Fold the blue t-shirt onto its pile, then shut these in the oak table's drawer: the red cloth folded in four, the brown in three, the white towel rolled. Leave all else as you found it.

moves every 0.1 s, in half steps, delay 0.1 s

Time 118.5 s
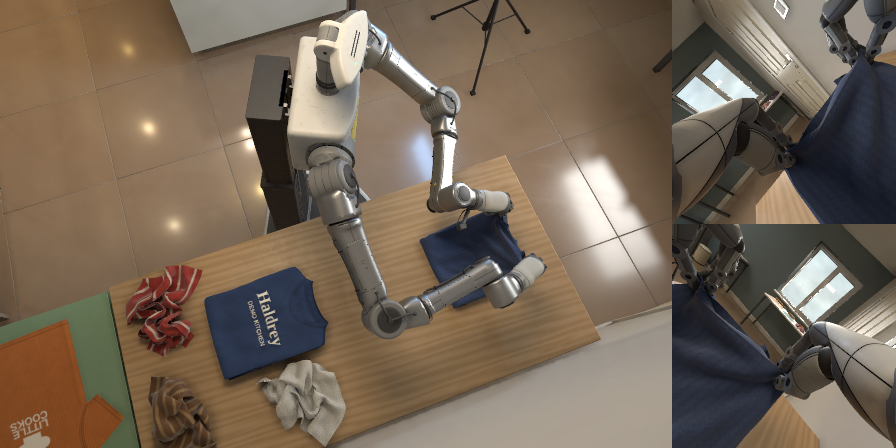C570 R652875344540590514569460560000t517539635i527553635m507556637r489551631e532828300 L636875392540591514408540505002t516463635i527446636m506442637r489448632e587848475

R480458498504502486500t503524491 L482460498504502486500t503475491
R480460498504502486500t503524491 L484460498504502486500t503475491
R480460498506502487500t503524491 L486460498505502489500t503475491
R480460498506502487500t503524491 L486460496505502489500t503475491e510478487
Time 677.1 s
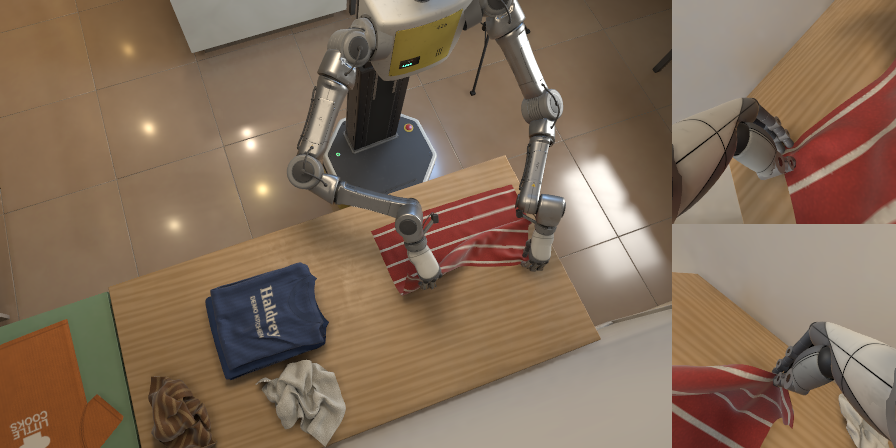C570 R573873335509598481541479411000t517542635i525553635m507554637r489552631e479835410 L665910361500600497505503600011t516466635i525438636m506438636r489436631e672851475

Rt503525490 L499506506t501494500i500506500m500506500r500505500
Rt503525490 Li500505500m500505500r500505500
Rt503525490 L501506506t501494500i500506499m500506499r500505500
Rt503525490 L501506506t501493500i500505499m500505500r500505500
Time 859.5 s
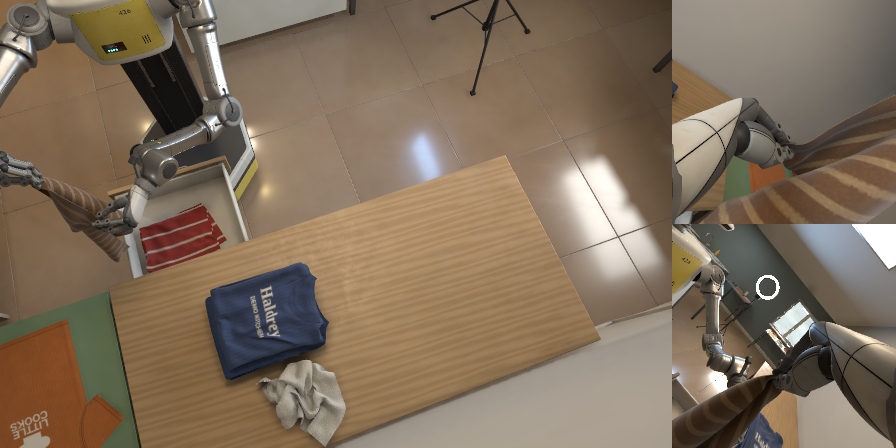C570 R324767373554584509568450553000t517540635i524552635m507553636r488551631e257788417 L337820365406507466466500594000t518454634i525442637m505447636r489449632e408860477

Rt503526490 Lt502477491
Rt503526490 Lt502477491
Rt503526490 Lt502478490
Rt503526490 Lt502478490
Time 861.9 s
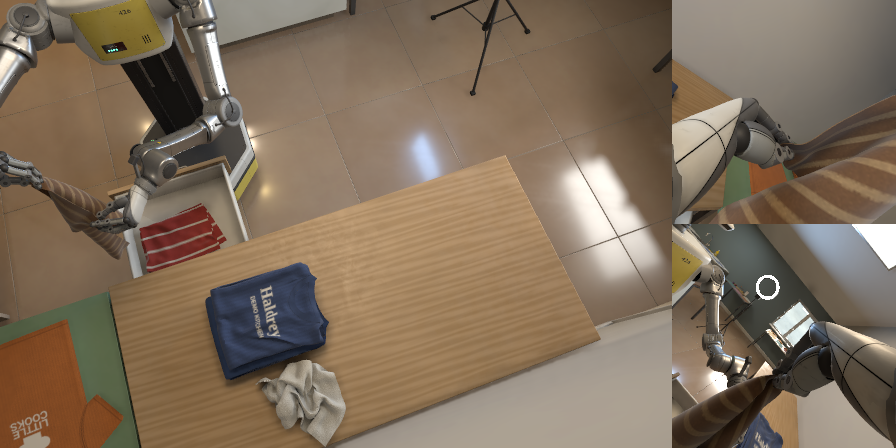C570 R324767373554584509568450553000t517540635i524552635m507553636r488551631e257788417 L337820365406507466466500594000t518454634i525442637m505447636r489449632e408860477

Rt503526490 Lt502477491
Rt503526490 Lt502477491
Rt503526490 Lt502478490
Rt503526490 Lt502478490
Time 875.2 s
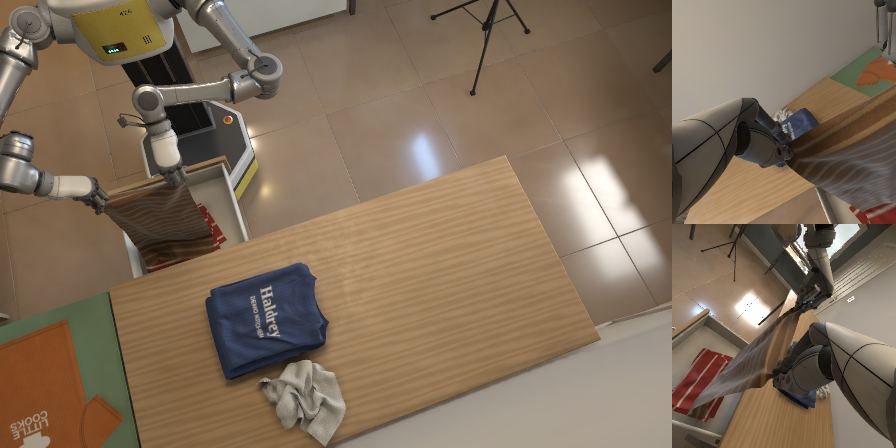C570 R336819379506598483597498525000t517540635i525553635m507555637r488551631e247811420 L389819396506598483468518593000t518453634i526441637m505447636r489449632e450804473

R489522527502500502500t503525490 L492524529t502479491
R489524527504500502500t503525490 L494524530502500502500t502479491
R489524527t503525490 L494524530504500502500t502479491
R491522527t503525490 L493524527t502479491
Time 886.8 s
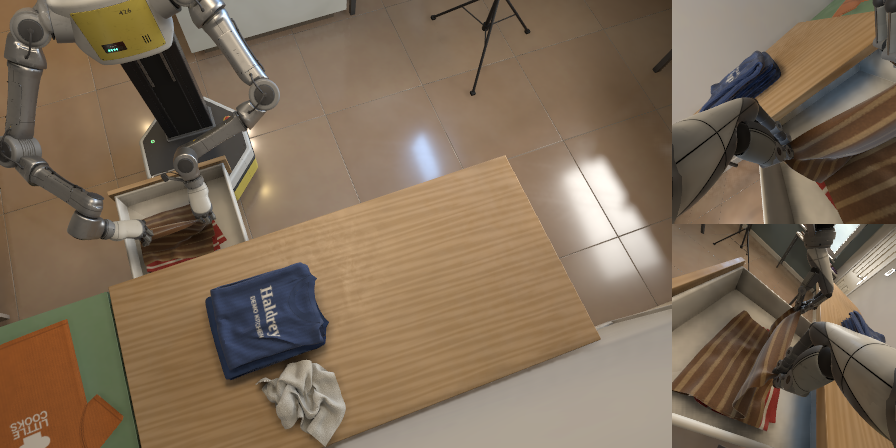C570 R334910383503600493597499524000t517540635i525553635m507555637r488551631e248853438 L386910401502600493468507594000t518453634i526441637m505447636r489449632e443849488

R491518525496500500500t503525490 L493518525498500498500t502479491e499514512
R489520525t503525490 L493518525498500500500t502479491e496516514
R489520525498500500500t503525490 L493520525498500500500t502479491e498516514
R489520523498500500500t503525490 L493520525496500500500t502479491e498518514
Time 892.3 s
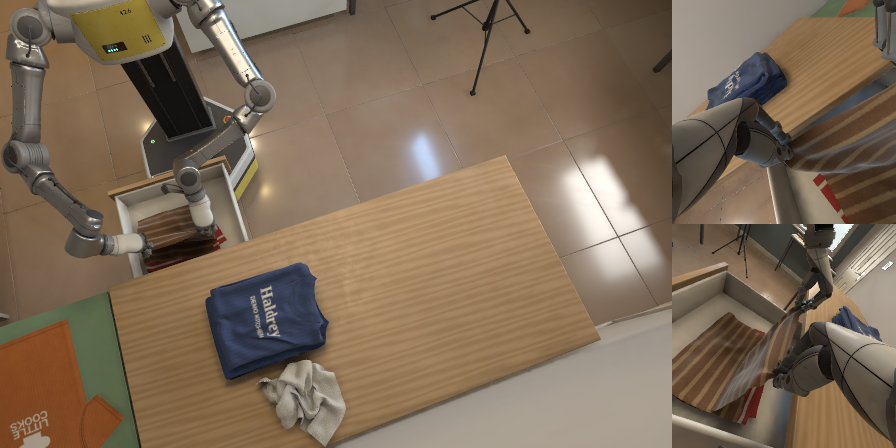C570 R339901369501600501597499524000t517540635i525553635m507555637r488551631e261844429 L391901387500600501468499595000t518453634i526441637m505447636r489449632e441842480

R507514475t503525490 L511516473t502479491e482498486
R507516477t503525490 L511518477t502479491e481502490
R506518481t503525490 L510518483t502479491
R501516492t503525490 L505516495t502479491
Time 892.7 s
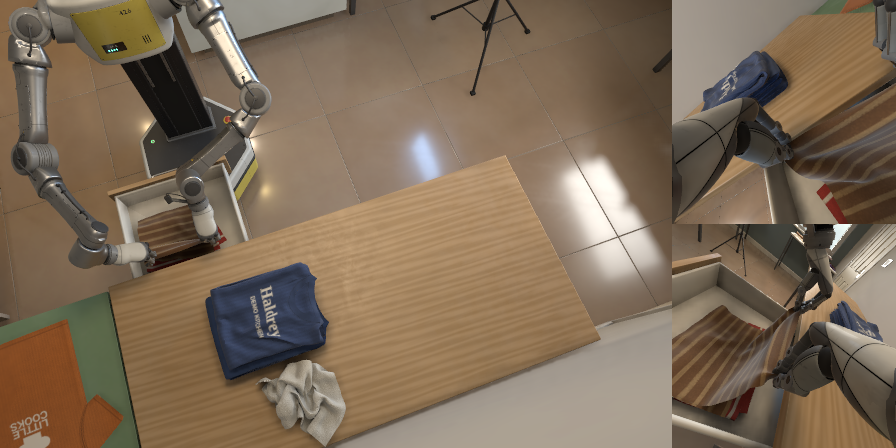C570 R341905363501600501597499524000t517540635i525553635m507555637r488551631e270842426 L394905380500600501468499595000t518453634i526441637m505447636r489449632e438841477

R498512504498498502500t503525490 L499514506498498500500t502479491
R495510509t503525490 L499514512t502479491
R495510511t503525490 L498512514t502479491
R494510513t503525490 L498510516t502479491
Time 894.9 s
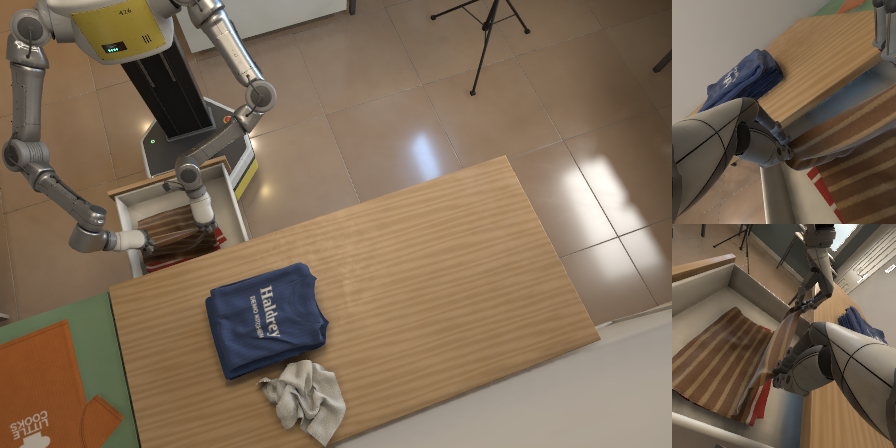C570 R337908375502600496597499525000t517540635i525553635m507555637r488551631e257850433 L389908393501600497467504594000t518453634i526441637m505447636r489449632e441847484

R489504527t503525490 L495506526t502479491
R489502527498500500500t503525490 L493504527498500500500t502479491
R491504527498500500500t503525490 L493504527498500500500t502479491
R491504527498500500500t503525490 L495504528498500500500t502479491
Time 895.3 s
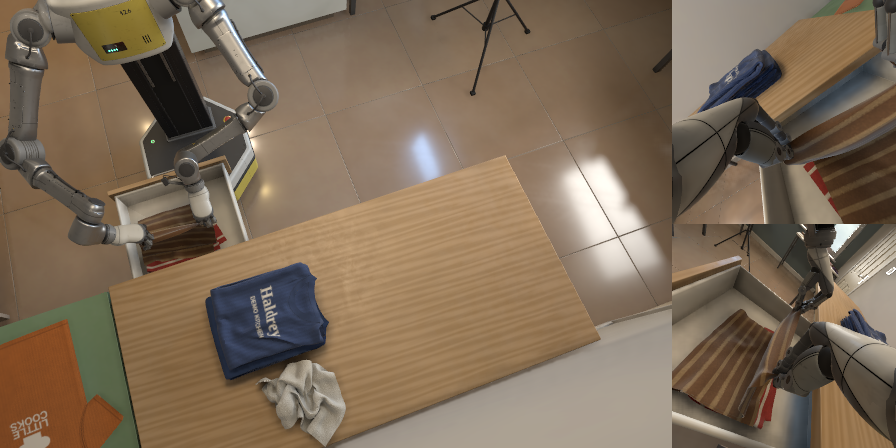C570 R335909380502600495597499525000t517540635i525553635m507555637r488551631e252852436 L387909398502600495467505594000t518453634i526441637m505447636r489449632e442849487

R489504527498500500500t503525490 L495506528498500500500t502479491
R489506527498500500500t503525490 L493508527498500498500t502479491
R489512525498500500500t503525490 L493512525498500498500t502479491e499508508
R491514523498500500500t503525490 L493514523498500500500t502479491e501508510
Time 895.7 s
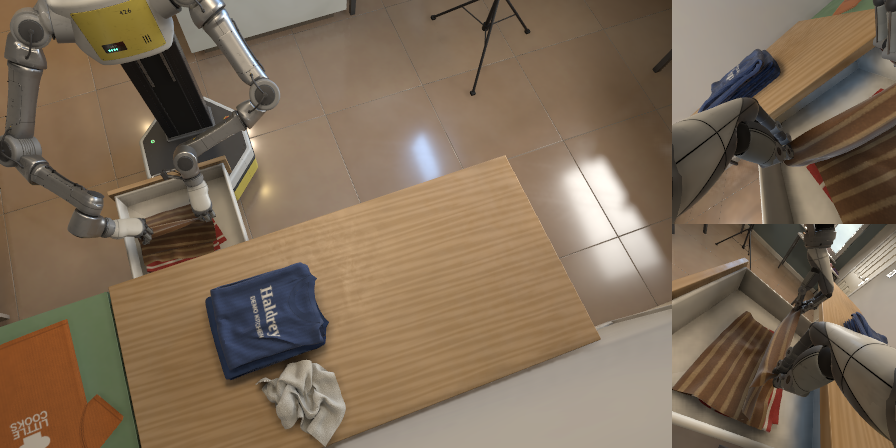C570 R334911385503600493597499525000t517540635i525553635m507555637r488551631e247854440 L386911403502600493467507594000t518453634i526441637m505447636r489449632e443852490

R491516525498500500500t503525490 L493516523498500500500t502479491e499512512
R491516525498500500500t503525490 L493516525498500500500t502479491e499514512
R489516525498500500500t503525490 L493516525496500500500t502479491e498516514
R489516525496500500500t503525490 L493516523t502479491e497514512
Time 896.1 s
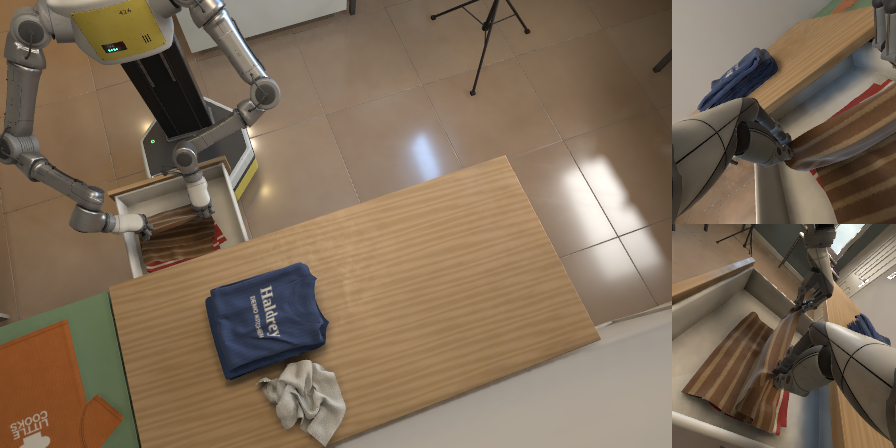C570 R332914390503600491597499525000t517540635i525553635m507555637r488551631e244857443 L384914408503600491467509594000t518453634i526441637m505447636r489449632e443854493

R489516525t503525490 L493516523498500498500t502479491
R491516523498500500500t503525490 L493516525498500498500t502479491
R491516523498500500500t503525490 L493516525t502479491
R491518525498500500500t503525490 L495518524498500500500t502479491
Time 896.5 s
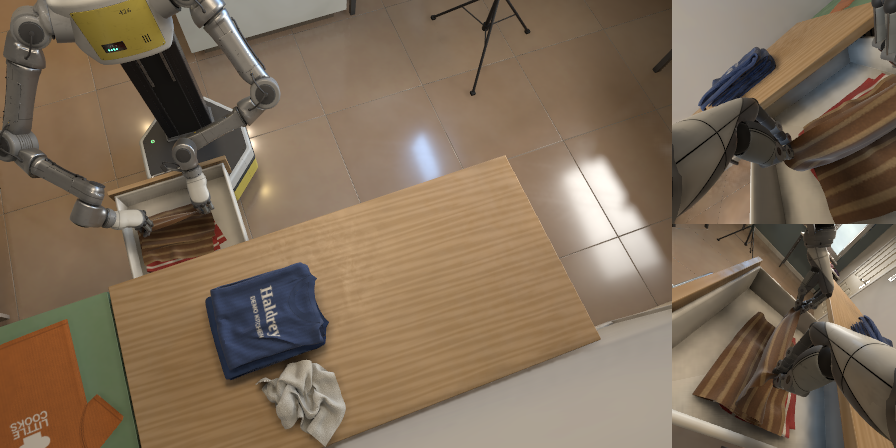C570 R330918395504599489597499525000t517540635i525553635m507555637r488551631e240859447 L382918413504599490467511594000t518453634i526441637m505447636r489449632e442858496

R491520523498500500500t503525490 L495522522t502479491
R491522521498500500500t503525490 L493522521498500500500t502479491
R491520521t503525490 L493522521t502479491
R491522521t503525490 L495524522498500500500t502479491
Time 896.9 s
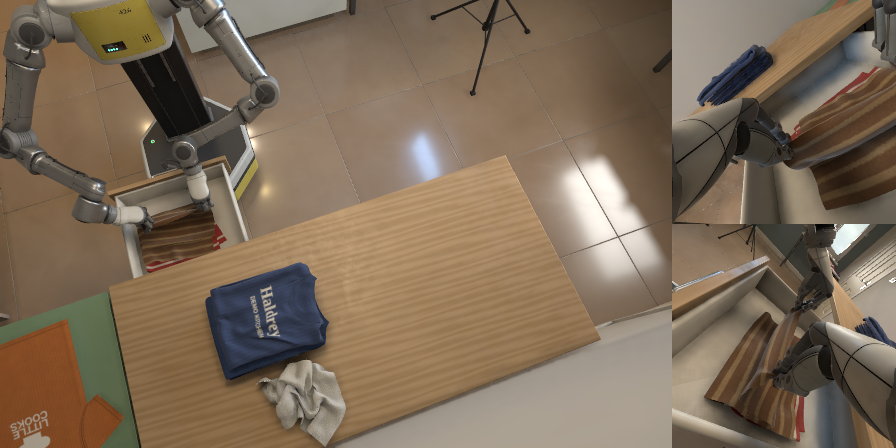C570 R329923399504599488597499525000t517540635i525553635m507555637r488551631e238862451 L381922417504599488467512594000t518453634i526441637m505447636r489449632e442861499

R491522521498500500500t503525490 L495524522t502479491e497510510
R491522521t503525490 L495522522t502479491e497508508
R491522521t503525490 L495522522498500498500t502479491e495512509
R492522519t503525490 L496522520t502479491
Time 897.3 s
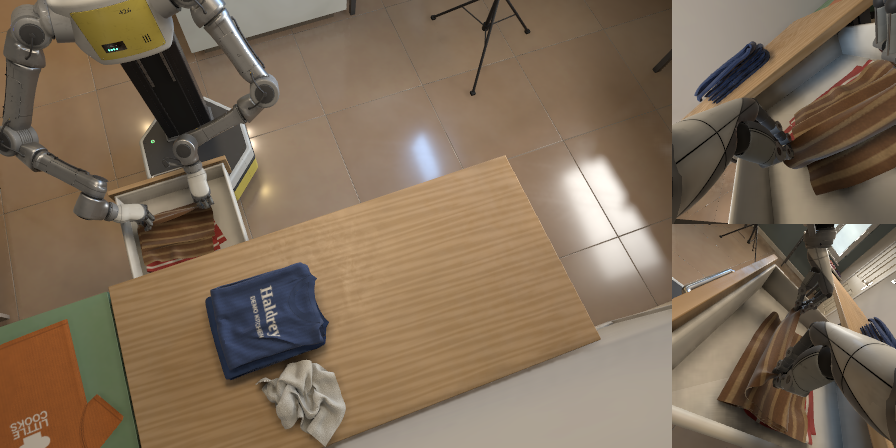C570 R327928403505599487597499526000t517540635i525553635m507555637r488551631e236864455 L379927421504599488467513594000t518453634i526441637m505447636r489449632e441864502

R492522519t503525490 L496522516t502479491
R494522517t503525490 L496522516t502479491
R494522515t503525490 L498522516t502479491
R494520513t503525490 L498522514t502479491
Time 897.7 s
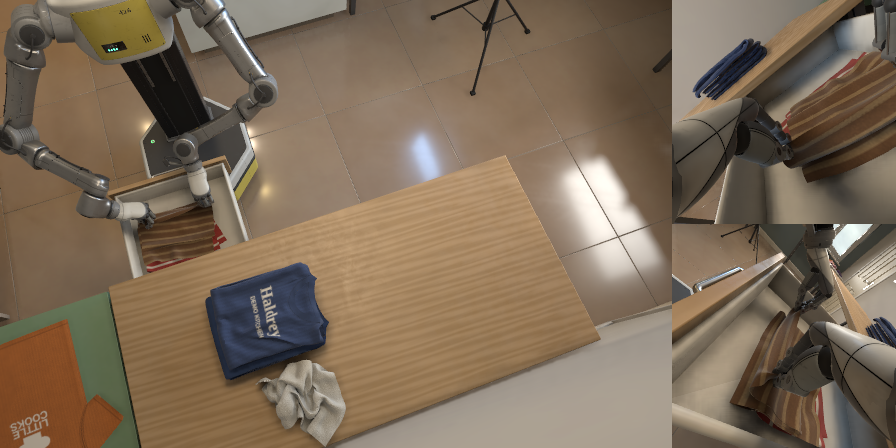C570 R326933406505599487597498526000t517540635i525553635m507555637r488551631e235866458 L378932425505599487467514593000t518453634i526441637m505447636r489449632e439867504

R494520513t503525490 L496522514t502479491
R495516511t503525490 L497516512t502479491
R495508505t503525490 L499508508t502479491
Rt503525490 Lt502479491
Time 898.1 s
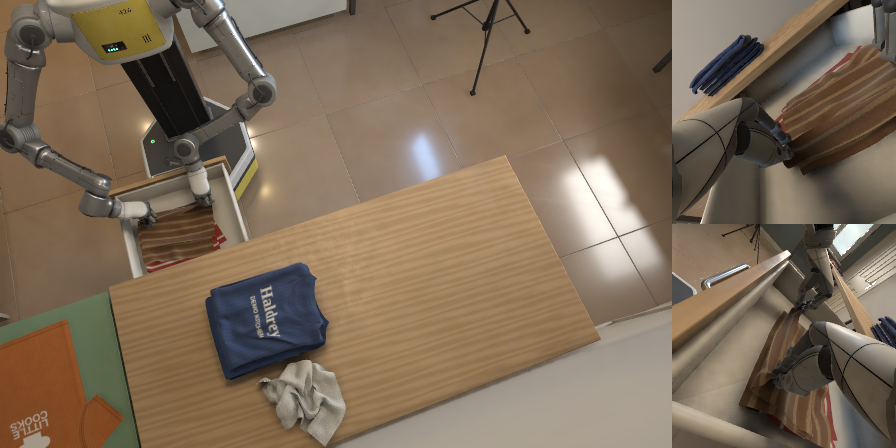C570 R325937409505599487597499526000t517540635i525553635m507555637r488551631e235868460 L377936427505599487467514593000t518453634i526441637m505447636r489449632e438869506

Rt503525490 Lt502479491
Rt503525490 L502498500t502479491
R498484500t503525490 L502484498502500500500t502479491e507488491
R500462496502502502500t503525490 L505462495t502479491e514480484
R501446494504502502500t503525490 L505448491504500502500t502479491e518476482
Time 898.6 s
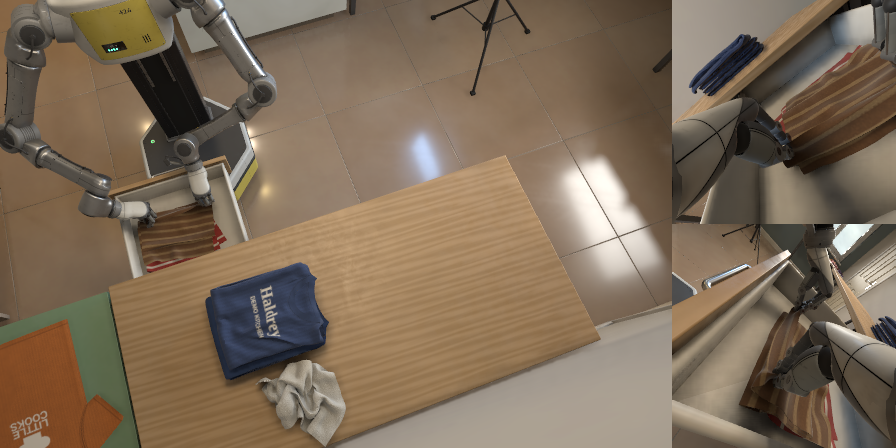C570 R326935408505599487597499526000t517540635i525553635m507555637r488551631e234868460 L377935427505599488467513594000t518453634i526441637m505447636r489449632e438868506

R501442492504502500500t503525490 L505442491506502503500t502479491e518474482
R503446488504500502500t503525490 L506446487t502479491e515474480
R504456484504500502500t503525490 L508456483504500500500t502479491e511476479
R507462479504500500500t503525490 L509462479t502479491e507478479
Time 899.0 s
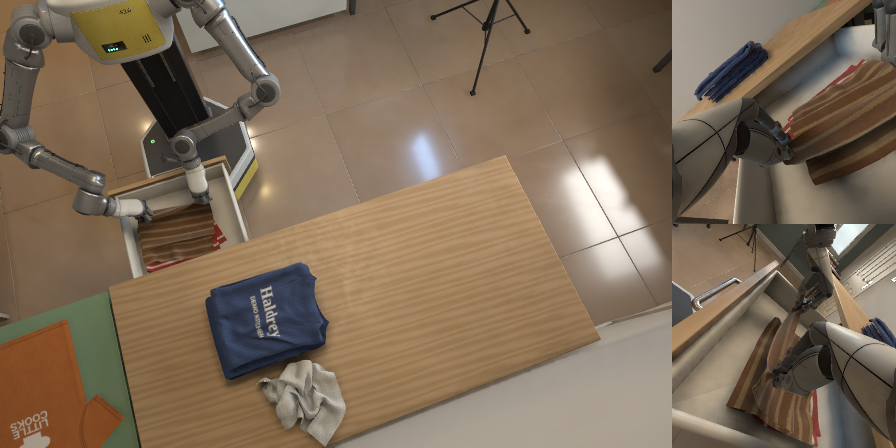C570 R326924406504599490597499525000t517540635i525553635m507555637r488551631e233864456 L378924424503599490468510594000t518453634i526441637m505447636r489449632e442863502

R507464479504500502500t503525490 L511466477504500500500t502479491e507478479
R507464479504500502500t503525490 L511466477504500500500t502479491e507478479
R507464479504500502500t503525490 L509464479504500500500t502479491e506478481
R507464479t503525490 L509464479t502479491e504478480
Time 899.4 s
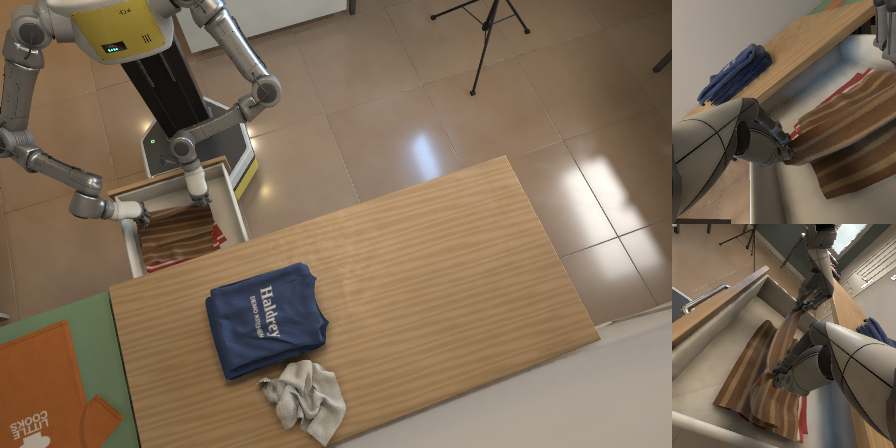C570 R328917402503600492597499525000t517540635i525553635m507555637r488551631e235860451 L380917419502600493468507594000t518453634i526441637m505447636r489449632e444859498

R507464479504500500500t503525490 L509466479504500500500t502479491e504478480
R507470477t503525490 L511470475t502479491e504478480
R510476469504502502500t503525490 L514476469502500502500t502479491e502478480
R510482467t503525490 L514482467504500502500t502479491
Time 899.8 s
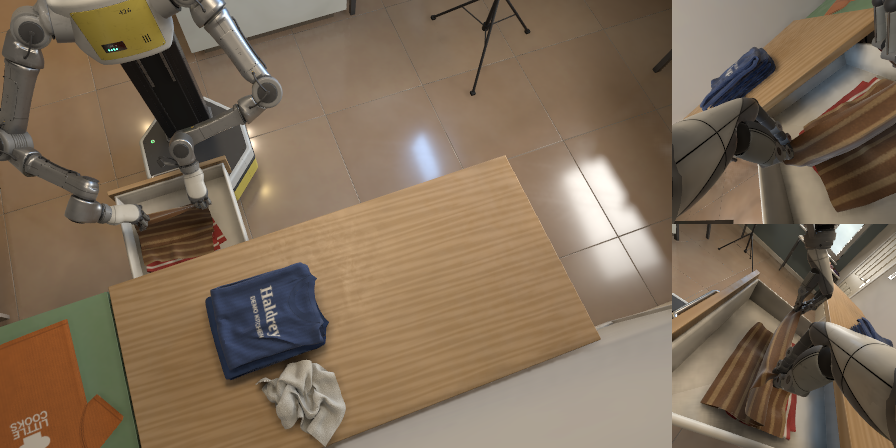C570 R330910396503600495597499525000t517540635i525553635m507555637r488551631e238856446 L382910414502600495468505595000t518453634i526441637m505447636r489449632e445854494

R512484467504500502500t503525490 L514484467t502479491
R510484465t503525490 L514484467502500500500t502479491
R510484465502500502500t503525490 L514484465502500500500t502479491
R510484467504500502500t503525490 L514484465504498500500t502479491
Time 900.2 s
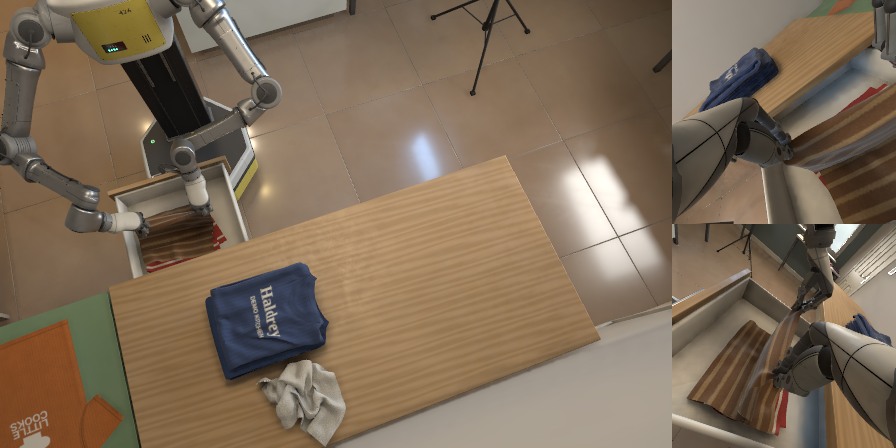C570 R332907389501600498597499525000t517540635i525553635m507555637r488551631e244853440 L384906406501600498468502595000t518453634i526441637m505447636r489449632e444850490

R510482467t503525490 L514484465t502479491
R512486465t503525490 L514488465502500500500t502479491e494480479
R512496465t503525490 L514496463t502479491e492482479
R512500463t503525490 L515500461t502479491
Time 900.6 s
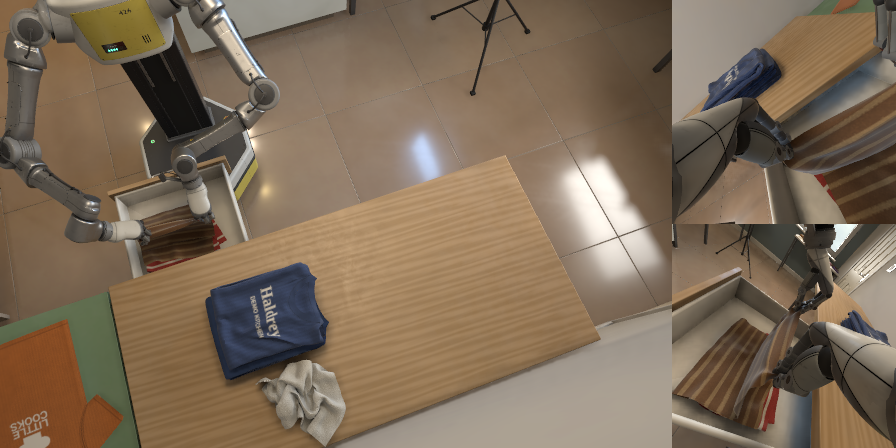C570 R335904381500600500597500525000t517540635i525553635m507555637r488551631e251850435 L387904399500600501467500595000t518453634i526441637m505447636r489449632e443846485

R513502461t503525490 L514504463t502479491
R510502463t503525490 L516502464t502479491
R512502463t503525490 L517502462t502479491
R512504465t503525490 L514504465t502479491
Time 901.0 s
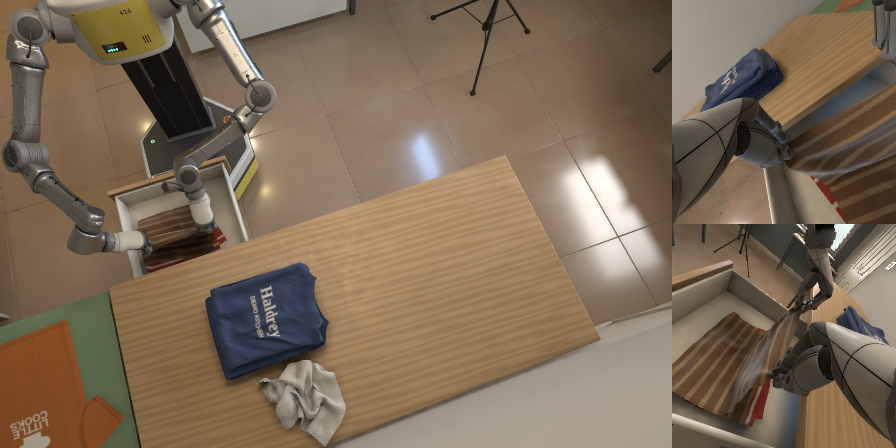C570 R338905372500600500597500525000t517540635i525553635m507555637r488551631e260847431 L390905390500600501468499595000t518453634i526441637m505447636r489449632e440844482

R510508471t503525490 L511510471t502479491
R507512475t503525490 L511512475t502479491
R507514477t503525490 L511514477t502479491
R504514486t503525490 L508516485t502479491
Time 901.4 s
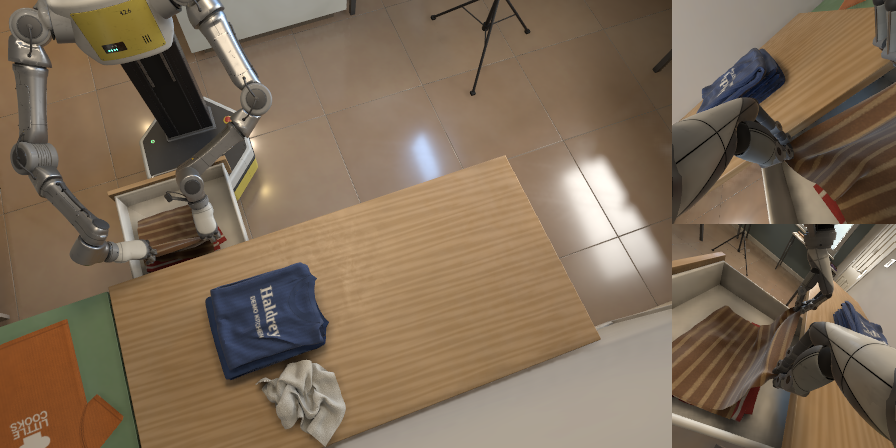C570 R341907365501600500597499525000t517540635i525553635m507555637r488551631e269844428 L393907383500600501468499595000t518453634i526441637m505447636r489449632e437844479

R500516500t503525490 L504518498t502479491e492504497
R495520507t503525490 L499520508t502479491e496506502
R495520511t503525490 L499520510t502479491
R495518511t503525490 L499520512t502479491
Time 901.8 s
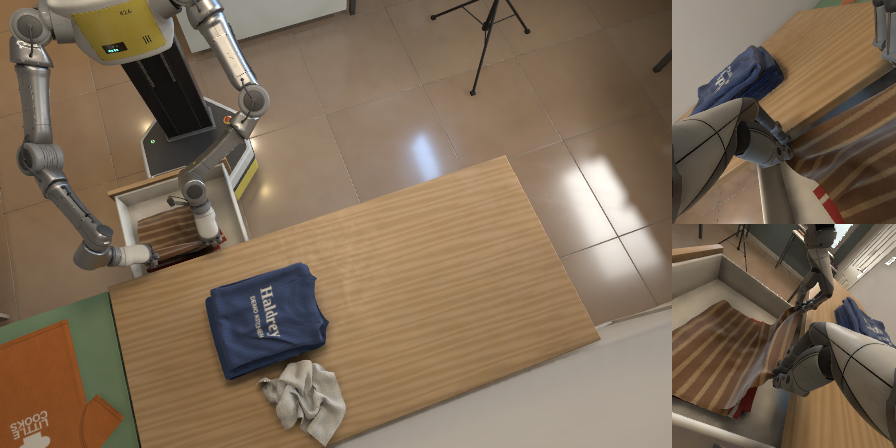C570 R341911364500600500597500525000t517540635i525553635m507555637r488551631e273845427 L393911381500600501468499595000t518453634i526441637m505447636r489449632e435845478

R495516511t503525490 L499518512t502479491
R495514511t503525490 L499516512t502479491
R495512511t503525490 L499514510t502479491
R495512511t503525490 L499512510t502479491
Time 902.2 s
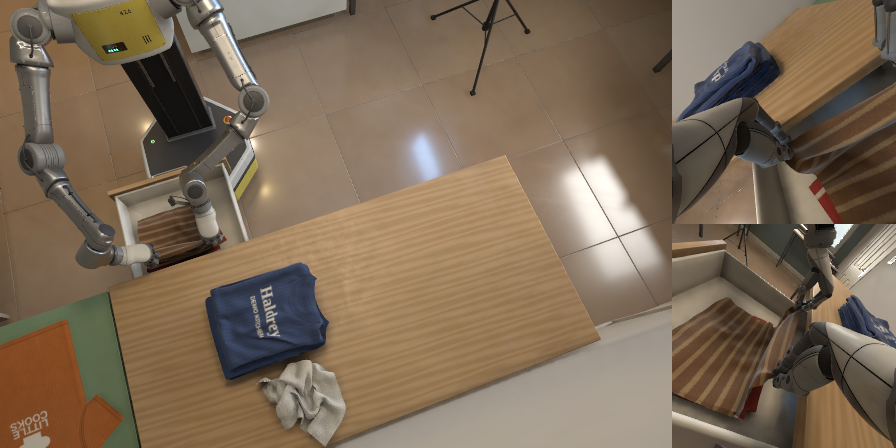C570 R340916366500600500597500525000t517540635i525553635m507555637r488551631e272847429 L393916383500600500468500595000t518453634i526441637m505447636r489449632e435848480

R495512511t503525490 L499512512t502479491
R495508511t503525490 L499510510t502479491
Rt503525490 Lt502479491
R498500504t503525490 Lt502479491
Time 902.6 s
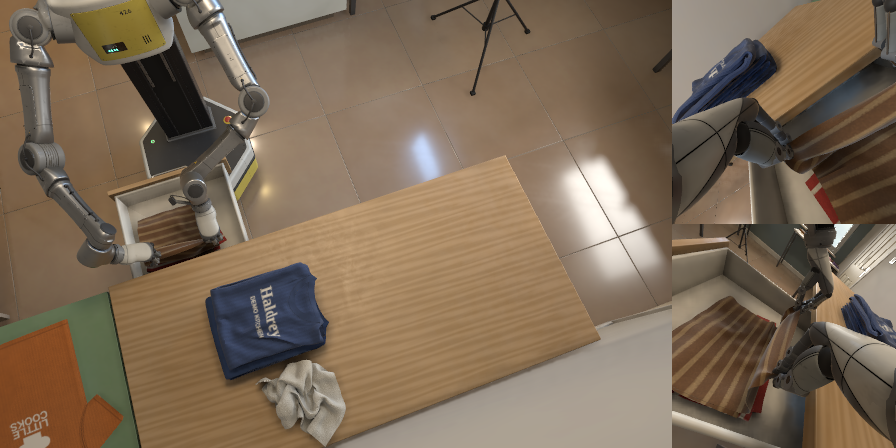C570 R340918367500600499597500525000t517540635i525553635m507555637r488551631e271849430 L392918385500600500468500595000t518453634i526441637m505447636r489449632e435849481

Rt503525490 Lt502479491
R498498504502500500500t503525490 Lt502479491
Rt503525490 Lt502479491
Rt503525490 Lt502479491
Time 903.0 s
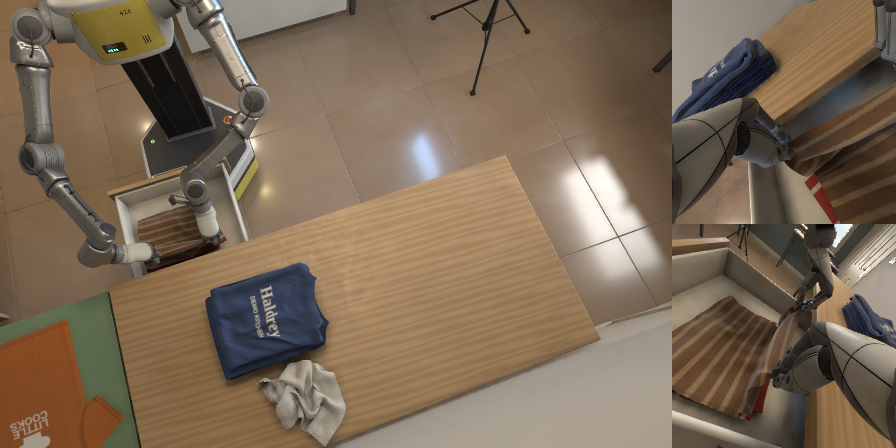C570 R340918367500600500597500525000t517540635i525553635m507555637r488551631e271849430 L392918385500600500468500595000t518453634i526441637m505447636r489449632e435849481

Rt503525490 Lt502479491
R497498508498500500500t503525490 L499498508t502479491
R494496515496500500500t503525490 L496496516496500500500t502479491
R491496523496500500500t503525490 L495496524t502479491
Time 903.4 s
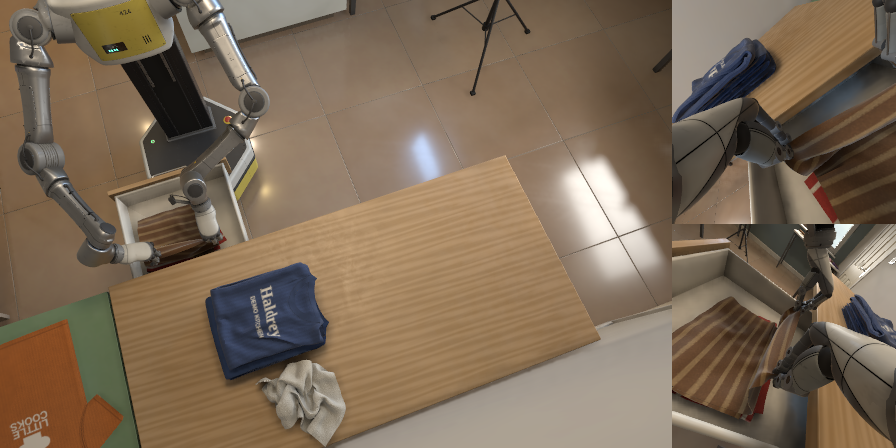C570 R340918368501600499597499525000t517540635i525553635m507555637r488551631e270849430 L392918386500600500468500595000t518453634i526441637m505447636r489449632e435850481

R489496525496500500500t503525490 L493498525496500500500t502479491
R489496525496500500500t503525490 L495498524494500497500t502479491
R489496523496502500500t503525490e473506511 L495498524t502479491
R491500523496500500500t503525490e475504511 L493500523496500500500t502479491
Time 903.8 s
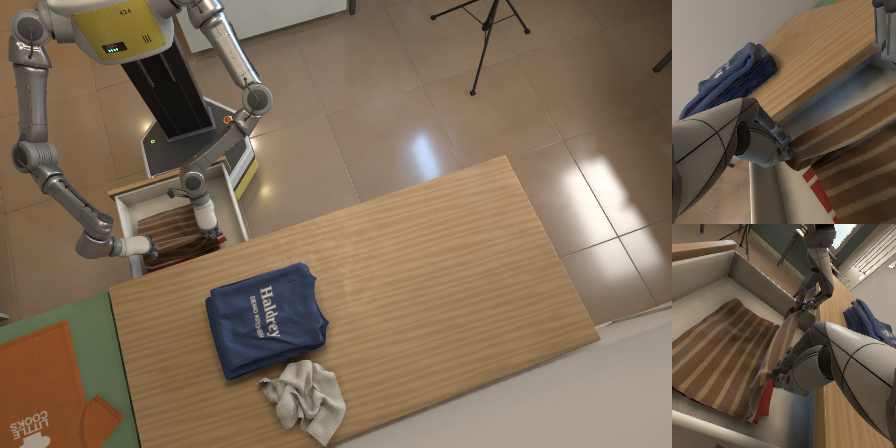C570 R338917373501600496597500524000t517540635i525553635m507555637r488551631e263852433 L390917390501600496468504595000t518453634i526441637m505447636r489449632e437852485

R491504525496500498500t503525490 L495504524t502479491
R491506525496500498500t503525490 L495508526496500498500t502479491e503508508
R489508525t503525490 L493508525t502479491
R489508525498500500500t503525490 L493508525498500500500t502479491
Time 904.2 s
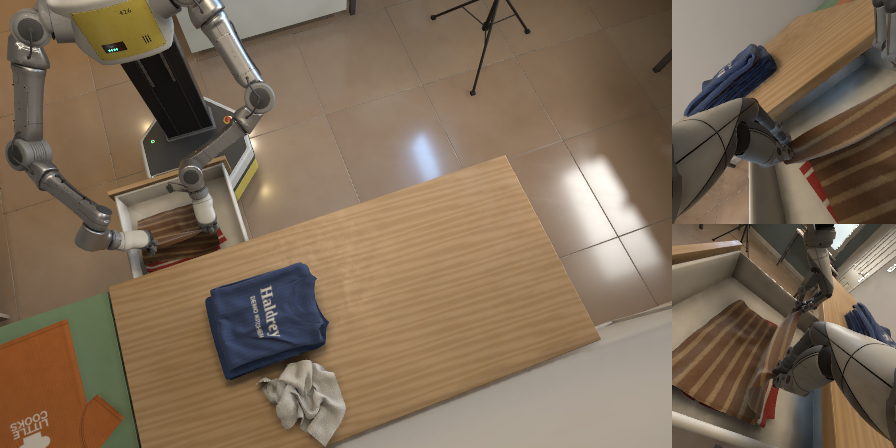C570 R336919377503600493597499525000t517540635i525553635m507555637r488551631e256854437 L389918395502600493468507594000t518453634i526441637m505447636r489449632e438854488

R489506525496500500500t503525490 L495508524496500500500t502479491
R491506525496500500500t503525490 L495508524t502479491
R491508525496500500500t503525490 L495508526498500498500t502479491
R491508523t503525490 L495510524496500498500t502479491
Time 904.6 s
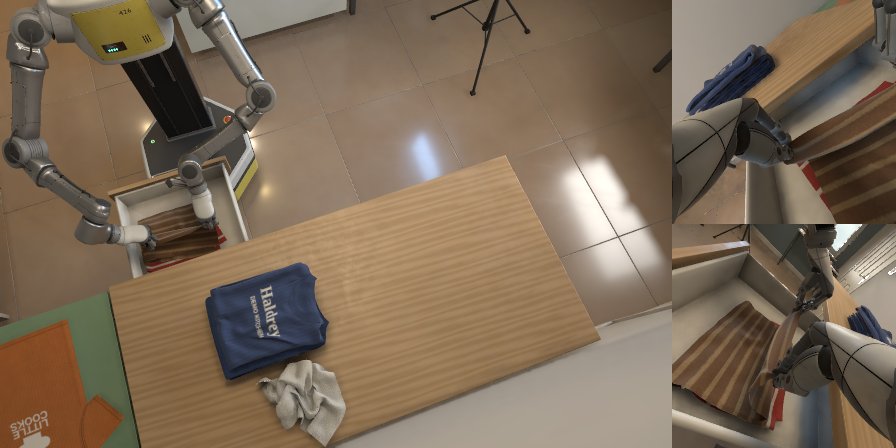C570 R335920382503600491597499525000t517540635i525553635m507555637r488551631e251857440 L387920400503600491468509594000t518453634i526441637m505447636r489449632e439856491

R489512523498500500500t503525490 L493512523t502479491
R491514523496500498500t503525490 L493516523496500500500t502479491
R491514523t503525490 L495516522t502479491
R491512523496500500500t503525490 L495514522496500498500t502479491e499510510
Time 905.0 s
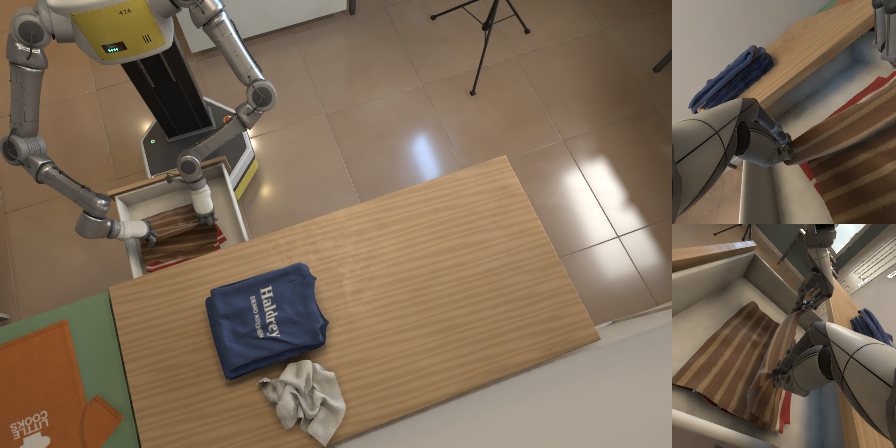C570 R333924387505599488597498525000t517540635i525553635m507555637r488551631e247860445 L385923405504599488468512594000t518453634i526441637m505447636r489449632e439860495

R491512523496500500500t503525490 L495514522496500498500t502479491e499508510
R491514521496500500500t503525490 L495514522496500500500t502479491e499510512
R491514521496500500500t503525490 L493514523496500500500t502479491
R491514523496500500500t503525490 L493516523t502479491
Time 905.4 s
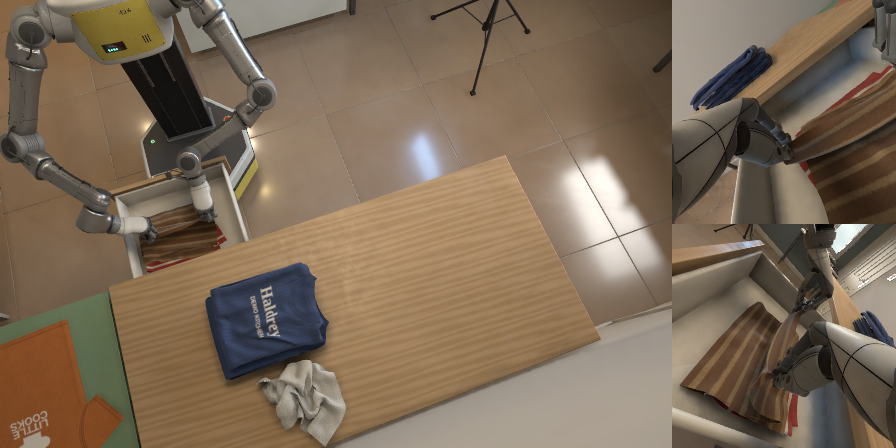C570 R332926391505599486597498525000t517540635i525553635m507555637r488551631e244862448 L384926408505599486468515594000t518453634i526441637m505447636r489449632e439862497

R491514523t503525490 L495514524496500498500t502479491
R491514523496502500500t503525490 L495514522t502479491
R491514523496502500500t503525490 L493516521496500500500t502479491
R489516523496500500500t503525490 L493518521494500499500t502479491
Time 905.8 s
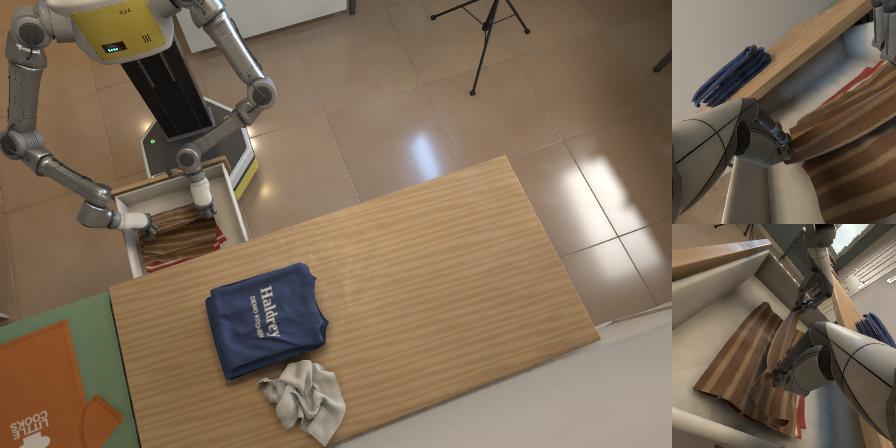C570 R330930395506598483597498524000t517540635i525553635m507555637r488551631e241864452 L382929413506598484468517593000t518453634i526441637m505447636r489449632e438865500

R491516521494500499500t503525490 L495518524t502479491
R491518523494500497500t503525490 L495518524496500498500t502479491
R491516523t503525490 L493516521494500497500t502479491e495510509
R489516521496500500500t503525490 L493516521t502479491
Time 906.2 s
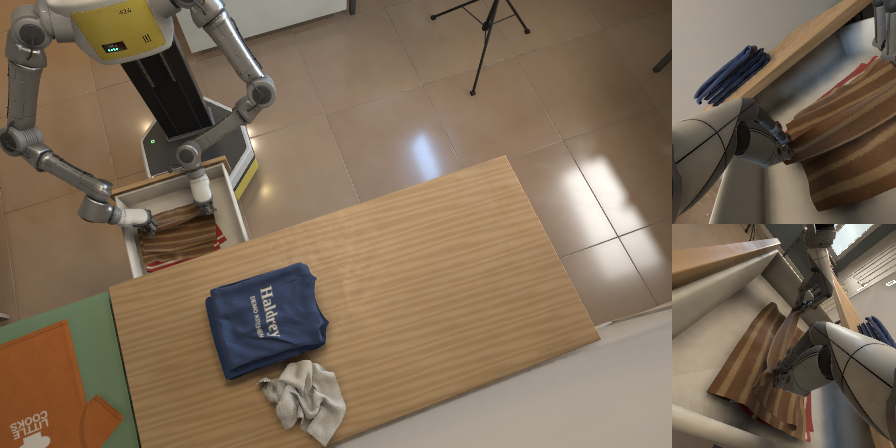C570 R329934399508598480597498524000t517540635i525553635m507555637r488551631e238867457 L381933417507598480469521593000t518453634i526441637m505447636r489449632e437868504

R491516521494500499500t503525490 L495518522496500498500t502479491
R494512519t503525490 L496514518t502479491
Rt503525490 L499506510498500500500t502479491
Rt503525490 Lt502479491
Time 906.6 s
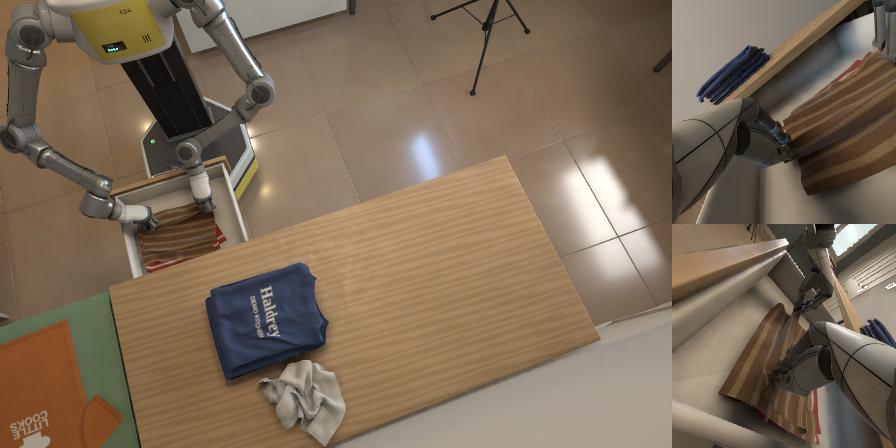C570 R327936403508597477597498525000t517540635i525553635m507555637r488551631e236869461 L380936420508597478469524592000t518453634i526441637m505447636r489449632e436871507

Rt503525490 Lt502479491
R498500502t503525490 Lt502479491
Rt503525490 Lt502479491
Rt503525490 Lt502479491
Rt503525490 Lt502479491
Rt503525490 Lt502479491
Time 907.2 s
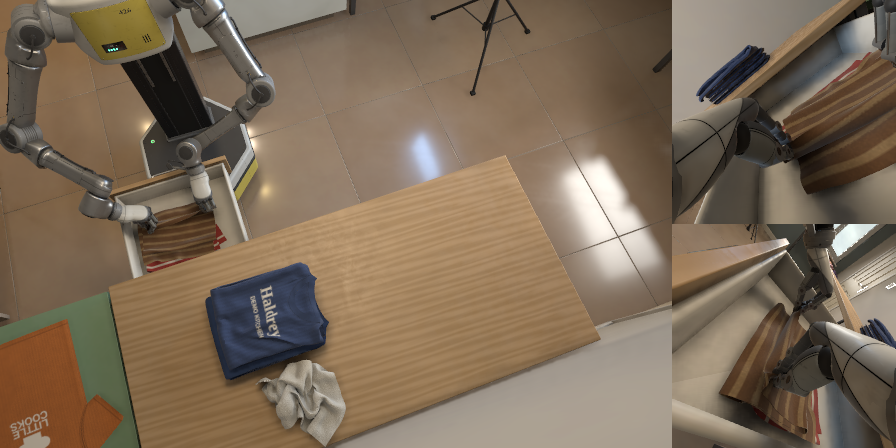C570 R327937403508597477597498525000t517540635i525553635m507555637r488551631e236869461 L380937420508597478469524592000t518453634i526441637m505447636r489449632e436871507

Rt503525490 Lt502479491
Rt503525490 Lt502479491
Rt503525490 Lt502479491
Rt503525490 Lt502479491
Rt503525490 Lt502479491
Rt503525490 Lt502479491
Rt503525490 Lt502479491
Rt503525490 Lt502479491
Rt503525490 Lt502479491
Rt503525490 Lt502479491
Rt503525490 Lt502479491
Rt503525490 Lt502479491
Rt503525490 Lt502479491
Rt503525490 Lt502479491
Rt503525490 Lt502479491
Rt503525490 Lt502479491
Rt503525490 Lt502479491
Rt503525490 Lt502479491
Rt503525490 Lt502479491
R497500508t503525490 L499500508t502479491
R494502515502500502500t503525490 L496502516502500500500t502479491
R492502519504500502500t503525490 L496502520504500500500t502479491
R492502519506500503500t503525490 L496502518506500501500t502479491
R494502517t503525490 L496502516506500503500t502479491
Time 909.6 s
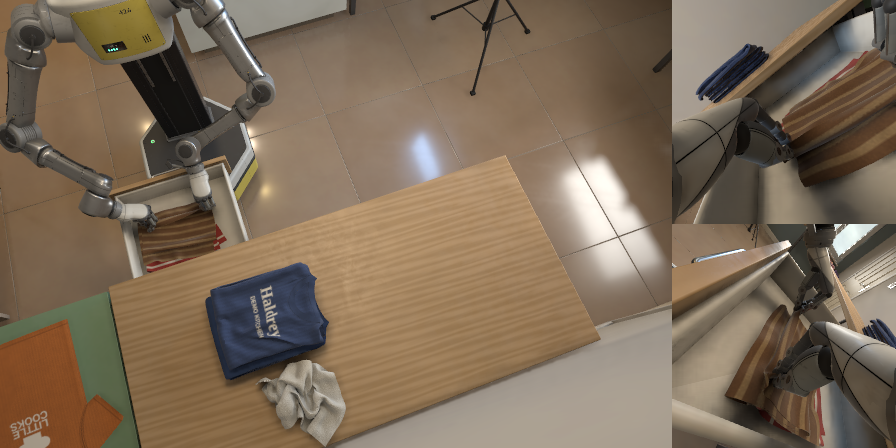C570 R327937405507597479597498525000t517540635i525553635m507555637r488551631e235869462 L379937423507597479469522592000t518453634i526441637m505447636r489449632e436871508

R494502515504502500500t503525490 L498502514504500502500t502479491
R494502513506502501500t503525490 L499502512504500500500t502479491
R494500513506500503500t503525490 L499502512504500500500t502479491
R492502513504500502500t503525490 L497502510504500500500t502479491e502496496
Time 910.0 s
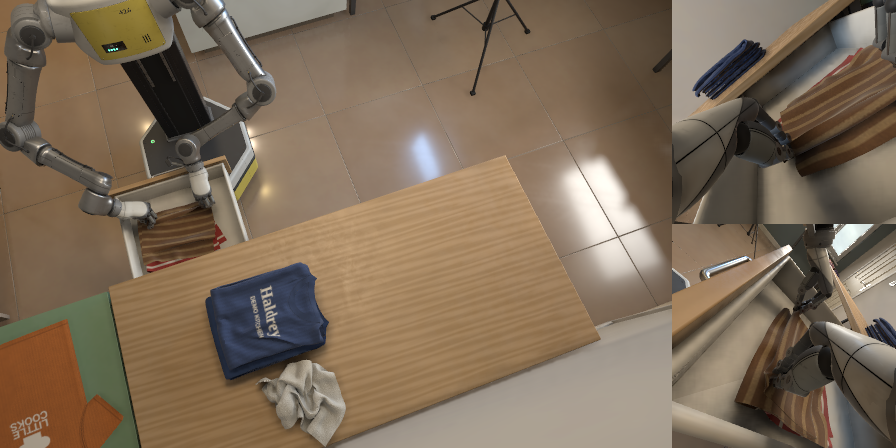C570 R326938408507598482597498524000t517540635i525553635m507555637r488551631e234869463 L378938426506598482469519593000t518453634i526441637m505447636r489449632e436872509

R495502511504502502500t503525490 L497502510506502501500t502479491e505494495
R495500509t503525490 L499500508t502479491e502496498
Rt503525490 Lt502479491e502498500
Rt503525490 Lt502479491
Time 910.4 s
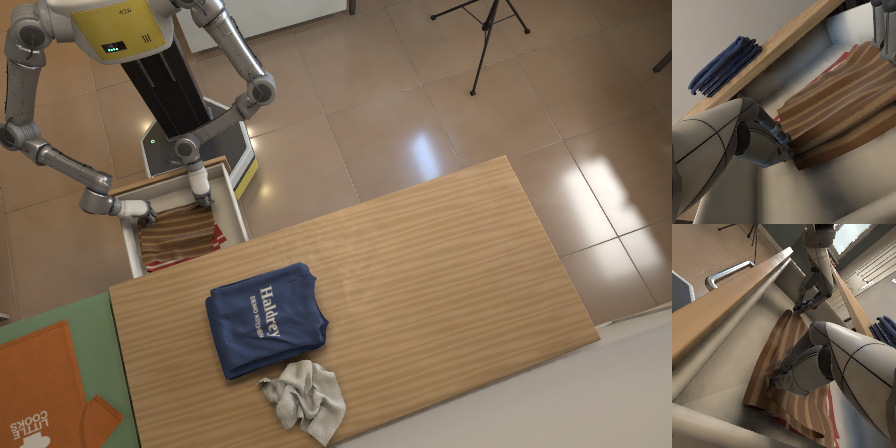C570 R325938410506599485597498523000t517540635i525553635m507555637r488551631e233869463 L377938427505599486469515594000t518453634i526441637m505447636r489449632e437871509

R498500502t503525490 L502500502t502479491
Rt503525490 Lt502479491
Rt503525490 Lt502479491
Rt503525490 Lt502479491
Rt503525490 Lt502479491
Rt503525490 Lt502479491
Rt503525490 Lt502479491
Rt503525490 Lt502479491
Rt503525490 Lt502479491
Rt503525490 Lt502479491
Rt503525490 Lt502479491
Rt503525490 Lt502479491
Rt503525490 Lt502479491
Rt503525490 Lt502479491
Rt503525490 Lt502479491
Rt503525490 Lt502479491
Rt503525490 Lt502479491
Rt503525490 Lt502479491
Rt503525490 Lt502479491
Rt503525490 Lt502479491
Rt503525490 Lt502479491
Rt503525490 Lt502479491
Rt503525490 Lt502479491
Rt503525490 Lt502479491
Rt503525490 Lt502479491
Rt503525490 Lt502479491
R498496500498500500500t503525490 L502498500498500500500t502479491
R501494494494500499500t503525490 L503494494492498499500t502479491
R501492490490500497500t503525490 L505492491490498497500t502479491
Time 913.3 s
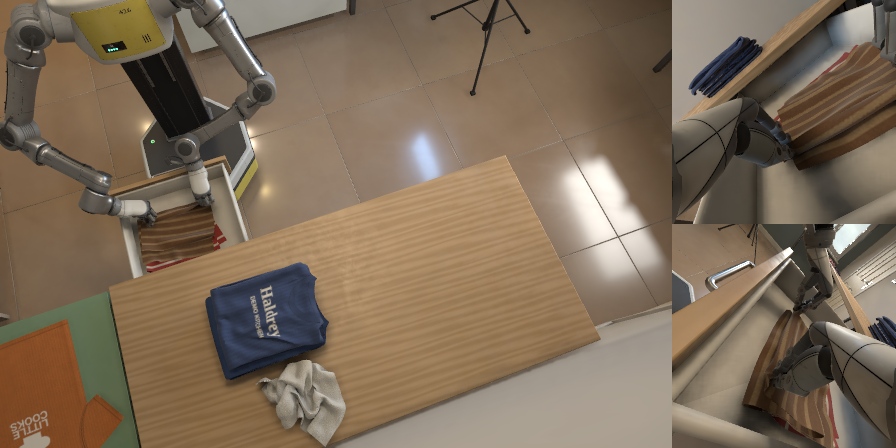C570 R325938410506598484597498523000t517540635i525553635m507555637r488551631e233869464 L377938427505599484469517594000t518453634i526441637m505447636r489449632e437871509

R503490490488498497500t503525490 L505492491488500497500t502479491
R501492490488498497500t503525490 L505494493488500497500t502479491
R501498492490500497500t503525490 L505498493490500497500t502479491
R501500492490500499500t503525490 L505502493490500497500t502479491
